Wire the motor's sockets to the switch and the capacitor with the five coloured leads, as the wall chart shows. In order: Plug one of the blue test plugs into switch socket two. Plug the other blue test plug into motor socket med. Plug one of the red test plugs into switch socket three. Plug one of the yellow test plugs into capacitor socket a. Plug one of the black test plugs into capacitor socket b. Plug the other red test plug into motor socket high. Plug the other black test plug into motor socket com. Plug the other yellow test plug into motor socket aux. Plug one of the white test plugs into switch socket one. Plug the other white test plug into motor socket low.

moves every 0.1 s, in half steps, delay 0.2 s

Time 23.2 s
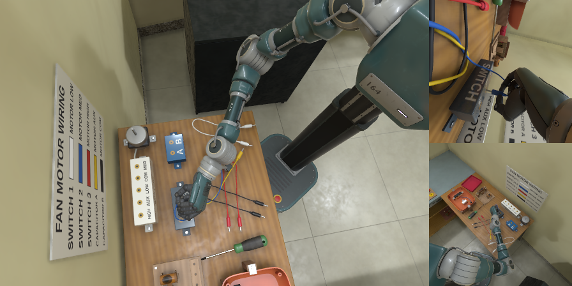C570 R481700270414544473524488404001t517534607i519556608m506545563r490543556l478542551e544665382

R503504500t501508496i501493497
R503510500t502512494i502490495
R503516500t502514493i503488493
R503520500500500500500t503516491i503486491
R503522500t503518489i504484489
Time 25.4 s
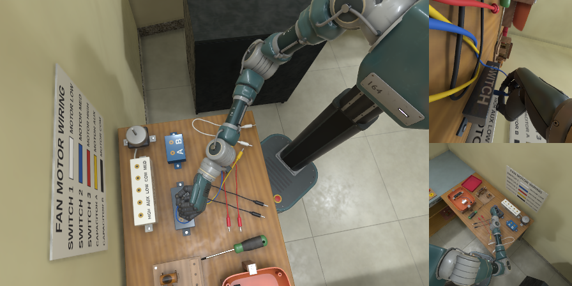C570 R481705270414543473524487404000t514536606i519556608m506545563r490543556l478542551e547668379

R501498501
hold
R503498500
Rt504520487i504481487m500501499
Rt503516491i503485491m500501498r500501498l500501499
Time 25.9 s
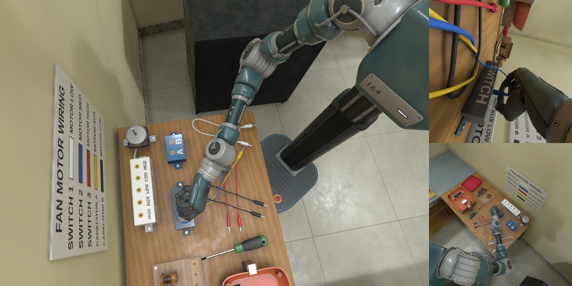C570 R481705270414544473524488404000t515536606i519556608m506545563r490543556l478542551e546667380

Rt503511494i502489494
Rm501500500r500500499
R500498500m500500501
R500498500
Rt502513493i502488493r500500501l500499501
Rt503515491i503486491
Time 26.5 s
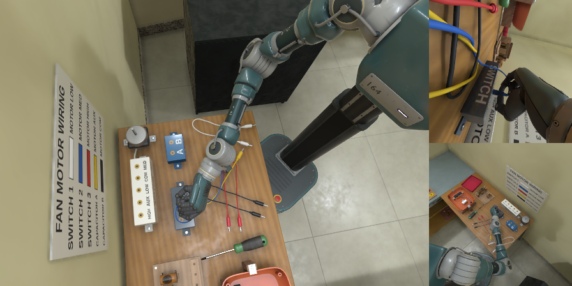C570 R481704270414544473524488404001t516535606i519556608m506546562r490544555l478543550e546667380

Rt503518489i503484489
Rt503520487i504482487l501500500
Rt501511495i502490495
Rt500499500i500499500l500500499
Ri500501500l499500500
Rt500498500i500502500
R500500500t500498500i500502500
Rt500497501i499502500
Rt501494501i499507500m500499504r500498503l501500502
Rt501497499i499508499m500499506r500499503l501499504
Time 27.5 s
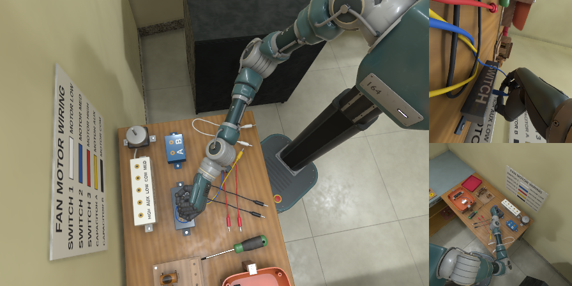C570 R481704270414544473524488404004t516533606i519558608m506546562r490544556l477542550e546667380

Rt501499499i499505499m500499506r500498506l501498506
Ri500501500m500500506r500499504l501499503
Ri500499500m500500505l501498503
Rm500499505r500500502l501499503
Ri500499500
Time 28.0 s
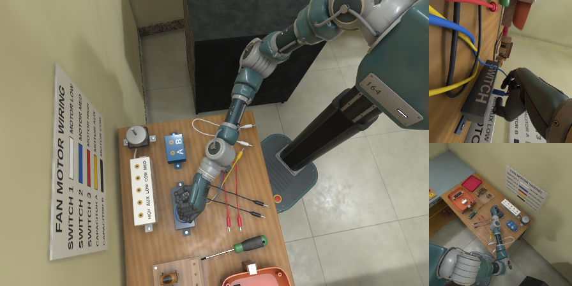C570 R480704270414544473524488404011t517529606i517566607m506544569r490541561l478540556e546667380

R503500500r500500502
R506498500r500500502l500500501
R510494502l500500501
R517484504e494494514
R522472507r500499501e488490522
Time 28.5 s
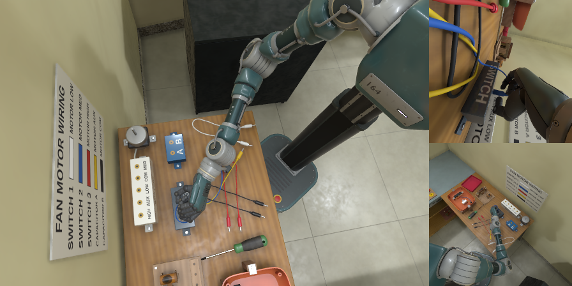C570 R481704270414544473524488404010t517529606i518565608m506543574r490541565l479539559e547667381

R525458507503498500500
R528442504507496499500
R527434503513492499500
R525436507518486499500
R526444517523482498500
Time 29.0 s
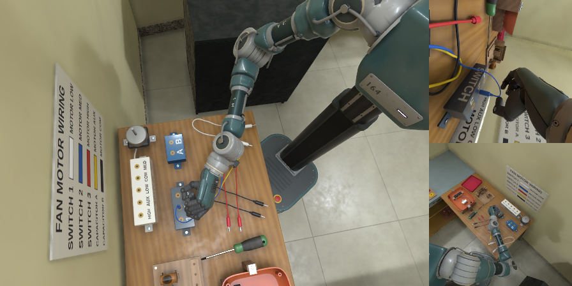C570 R487694272415545473526491404010t517529606i518565608m506543574r490540566l479539560e541663386

R527454527526478498500
R528468537530478497500
R531480542533478494500
R531488545534480493500
R529492547534482490500
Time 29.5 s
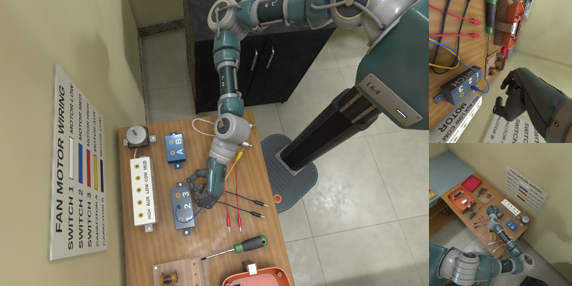C570 R494681279422554470544515411010t517529606i518565608m506543574r490540566l479539560e518639395

R528494545536484489500
R527496541535484487500
R525496539535484484500
R524496541533482483500
R521498541533482483500
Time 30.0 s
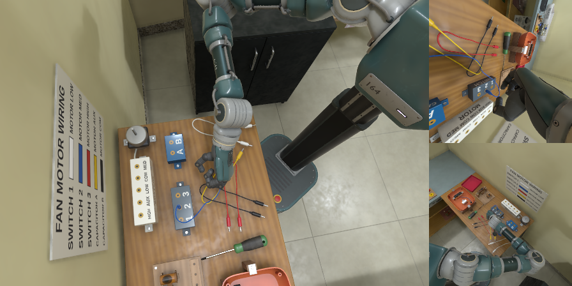C570 R501681291432570478560535428010t517529606i518565608m506543574r490540566l479539560e510625397

R521500541532482484500
R520502539530482483500
R520506539529480481500
R517510536529480481500
R515514537529478481500
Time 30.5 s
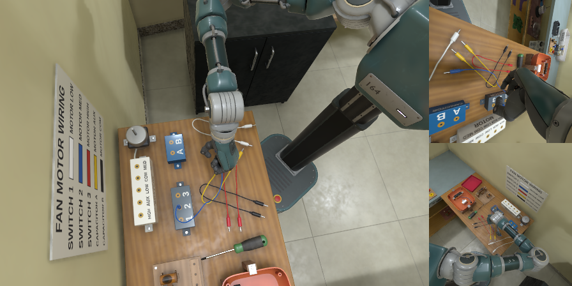C570 R507682302446583489575542448010t517529606i518565608m506543574r490540566l479539560e508619397

R514518533529478481500
R513522532528478483500
R512526527525476483500
R509530524525474483500
R508532520525474483500
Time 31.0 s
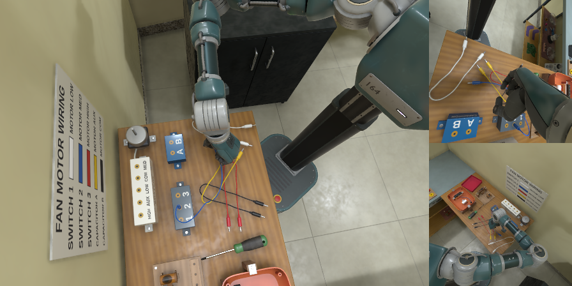C570 R510687312462592502589538476010t517529606i518565608m506543574r490540566l479539560e506619393

R504534516525474483500
R504536513526474484500
R502538509525474485500
R500538506525472485500
R498540504525472485500
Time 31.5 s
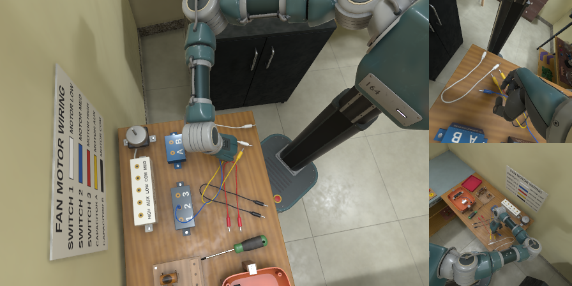C570 R512696317475596516597524506010t517529606i518565608m506543574r490540566l479539560e504624383

R499542501522476485500
R499546501519478485500
R499544501515482486500
R500540500509488489500
R500530500507494493500
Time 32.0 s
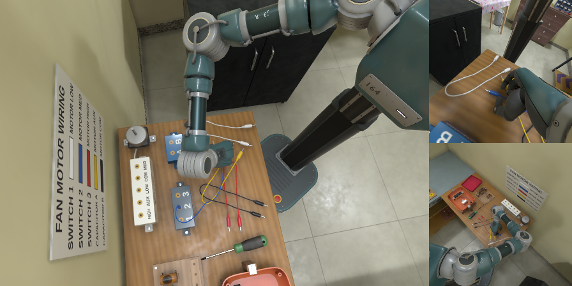C570 R511708318484594530595506531010t517529606i518565608m506543574r490540566l479539560e504632367

R501518501
R503510500
hold
hold
hold
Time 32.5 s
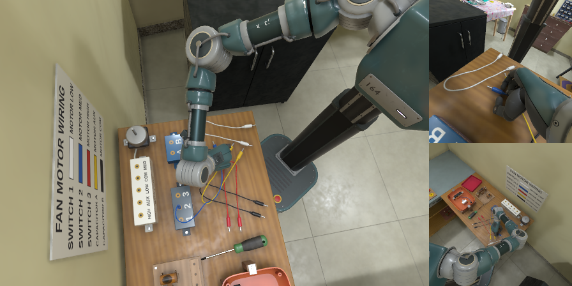C570 R511714319487593533594500535010t517529606i518565608m506543574r490540566l479539560e506636361

R506504503499500499500
R508510506499502499500
R510516507
R507518505500502500500
R507516502500502500500
R503510500
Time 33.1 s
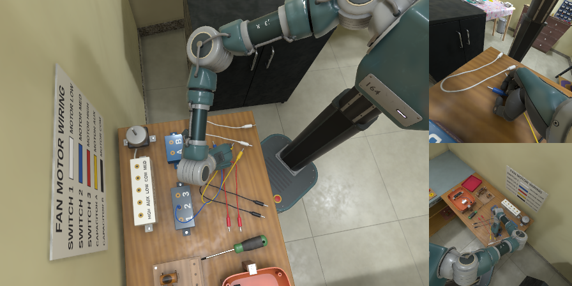C570 R512717320488594533594500534010t517529606i518565608m506543574r490540566l479539560e507637362

R503504500
hold
hold
hold
Rt500499501
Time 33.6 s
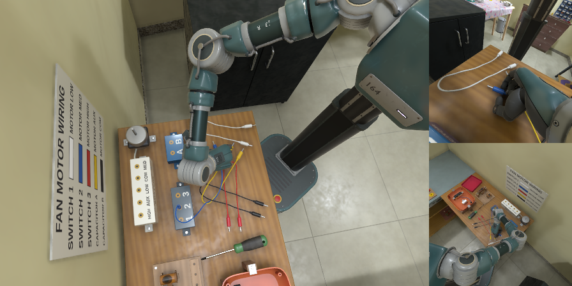C570 R513719320488594533594500534009t517530606i518565608m506543574r490540566l479539560e507638362

hold
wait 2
Rt500501501i500498500
Rt500504501i501495500
hold
Rt500504500i501495500
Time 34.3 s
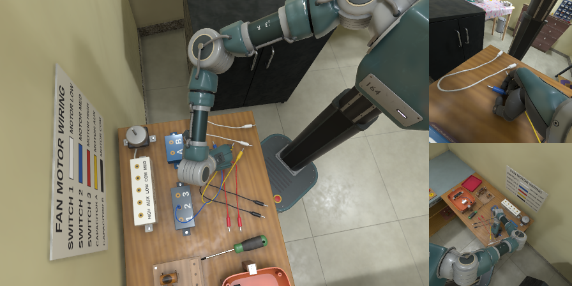C570 R513719320488594533594500534009t518530606i518564608m506543574r490540566l479539560e507638362

Ri500495500
Rt499502500i500495500
Rt500498500i500499500
Rt500503498i501496498m500500499r500500499l500500499
Rt500507496i501493495m500500497r500500497l501500497
